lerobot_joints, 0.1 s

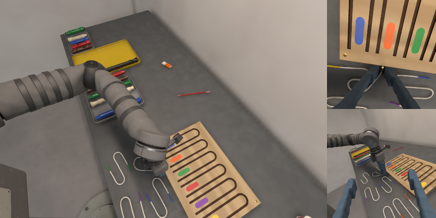R joints -19 36 35 137 -96 90 -63, 347 -235 205, 38 88 -27, 89 -43 -14, 124. L joints 71 23 -84 107 -145 114 45, 441 26 13, 0 0 -100, -1 -100 0, 14. Camera 399 -133 667, 24 49 -83, 88 -47 -2
{"right_j1.pos": -18.6, "right_j2.pos": 36.1, "right_j3.pos": 34.7, "right_j4.pos": 137.1, "right_j5.pos": -95.8, "right_j6.pos": 90.1, "right_j7.pos": -63.0, "right_grip.pos": 100, "left_j1.pos": 70.7, "left_j2.pos": 22.6, "left_j3.pos": -84.4, "left_j4.pos": 107.0, "left_j5.pos": -145.0, "left_j6.pos": 113.8, "left_j7.pos": 45.1, "left_grip.pos": 11}

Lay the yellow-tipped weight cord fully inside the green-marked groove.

{"right_j1.pos": -18.5, "right_j2.pos": 36.1, "right_j3.pos": 34.7, "right_j4.pos": 137.0, "right_j5.pos": -95.8, "right_j6.pos": 90.0, "right_j7.pos": -63.0, "right_grip.pos": 100, "left_j1.pos": 70.3, "left_j2.pos": 22.6, "left_j3.pos": -84.5, "left_j4.pos": 106.7, "left_j5.pos": -145.2, "left_j6.pos": 113.3, "left_j7.pos": 45.0, "left_grip.pos": 0}
